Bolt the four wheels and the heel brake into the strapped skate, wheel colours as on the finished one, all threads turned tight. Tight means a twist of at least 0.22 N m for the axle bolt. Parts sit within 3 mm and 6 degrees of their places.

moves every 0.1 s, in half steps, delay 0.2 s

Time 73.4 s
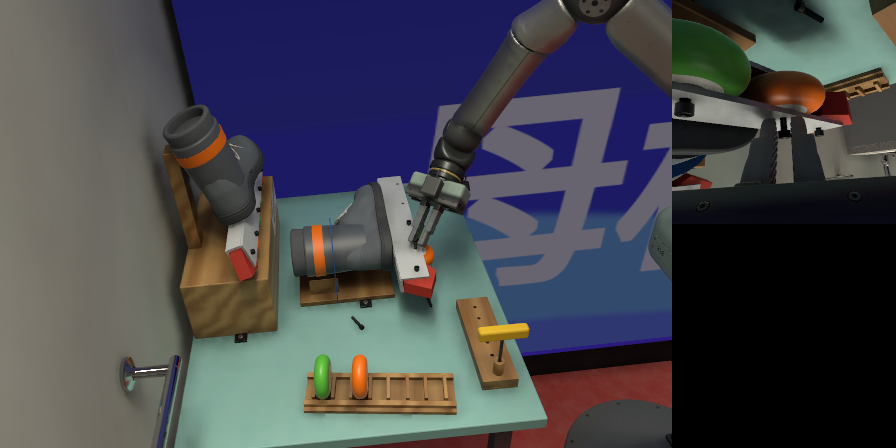C536 R523675477455564438581499441042e591563481

R502490501
R505470504
R501450496500498500500
R487436475503490500500
R471432454504484498500
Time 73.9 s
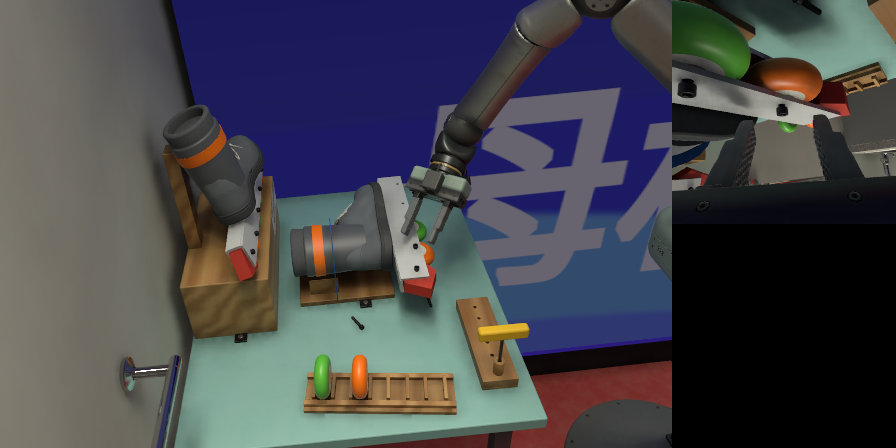C536 R523669477455564437581499441046e594560480

R463440439504480498500
R456454428506478500500
R450472420506478500500
R448486416504478498500
R448502416504478498500
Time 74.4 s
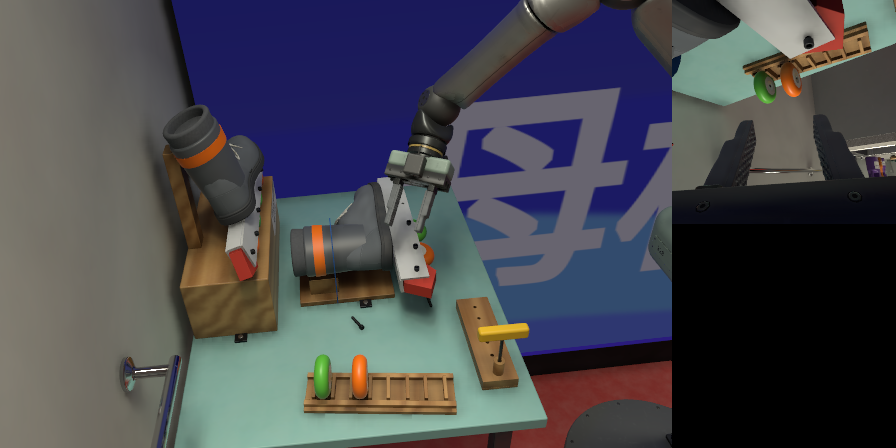C536 R513654460468568433591501458046e595557471

R447516417503476500500
R452534421503476500500
R458554432501478498500
R467572443501478498500
R474580457502480501500
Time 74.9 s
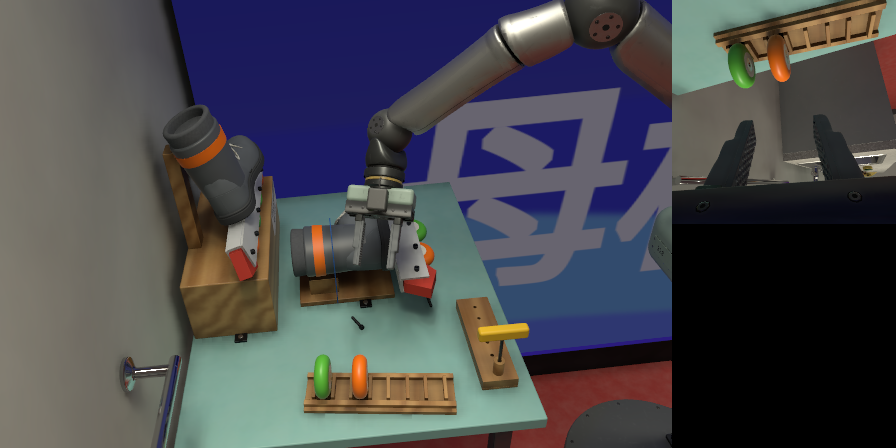C536 R499661438485570430598500479046e582571463

R480580465502482501500e456576483
R486570470500488500500
R491554471
R494530479
R498512490500500500500
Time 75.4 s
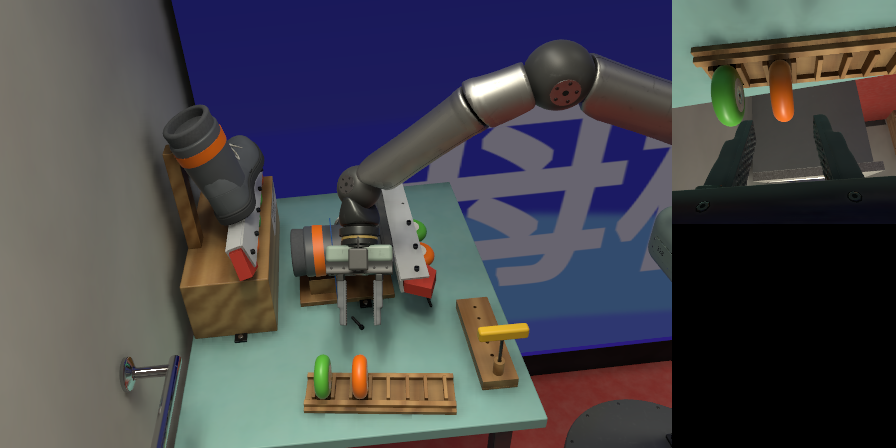C536 R494681427495571429600500493046e572589459

hold
hold
R502500501
R501506496
R499516486
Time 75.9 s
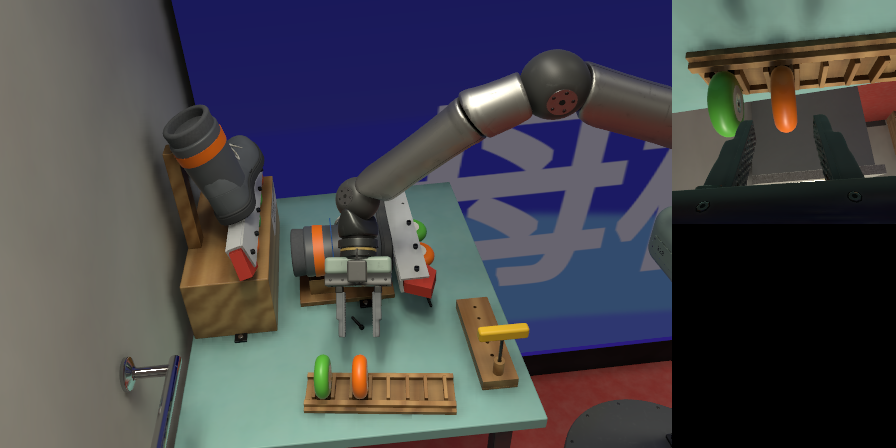C536 R494683426495571429600500493046e571590459

R498528475
R498532469
R498530472
R500524476
R499516483
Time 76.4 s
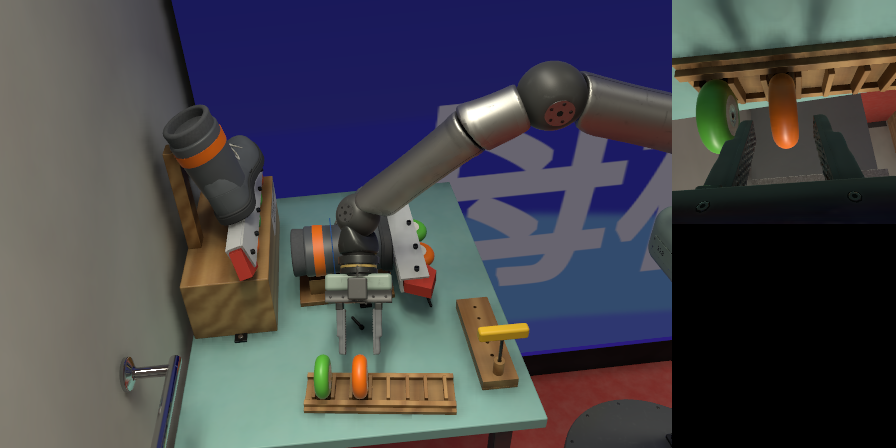C536 R494690420495571429600500493046e570595456

R499506492
hold
hold
R499500502500500500460
R499500502500500500460
R500500500500500500463
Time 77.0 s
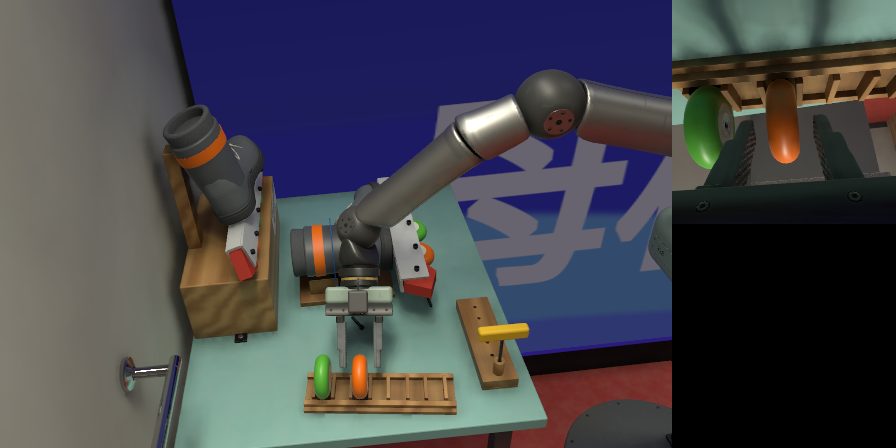C536 R494692418495571429600500493046e569596455

hold
R500498500
R500480500
R502456501
R503432508500504500500
R506416518500512497500
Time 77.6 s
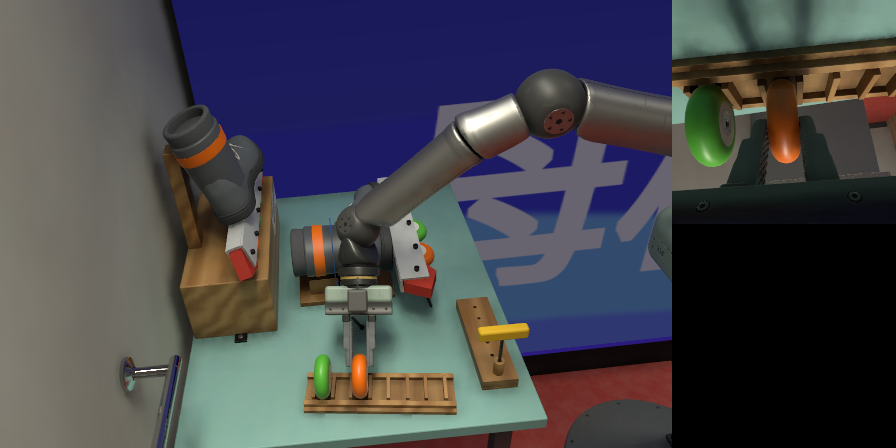C536 R494689418495571429600500493023e570593455

R508406528497524495500
R511406536494538492500e550412506
R517416551491548489500
R523430565488552490500
R527450582485552490500
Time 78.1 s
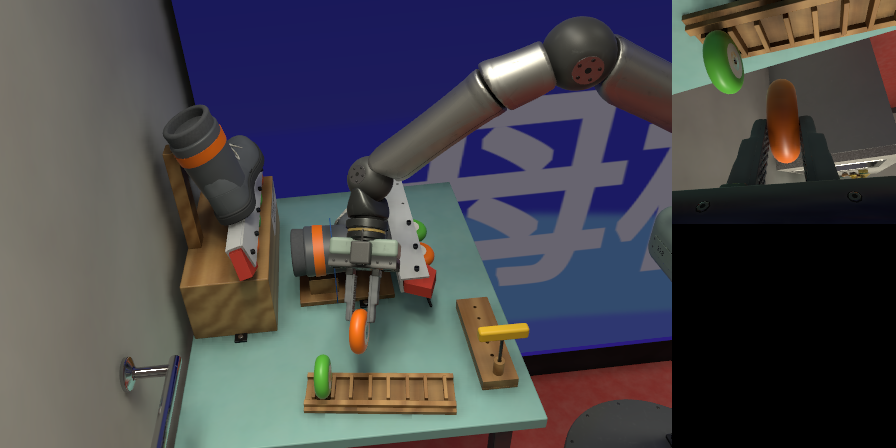C536 R496665425482569430595494470023e582571457

R532468588484552488500
R534484593481552489500
R537492595478550492500
R537496595475548492500
R535496594472548492500e524482534
